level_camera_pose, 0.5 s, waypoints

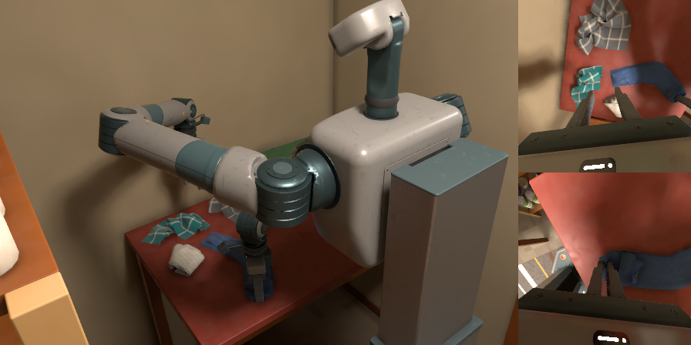R -70 965 955, 0 100 0, -5 0 100, 10. L -271 768 1279, 0 100 0, 83 0 -56, 49. Base. Camera 980, -4 50 86, 100 7 0
R483741489500600500495500600010 L432692570500600500583500444049 B500500500

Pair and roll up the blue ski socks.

R483742489500600500495500600000
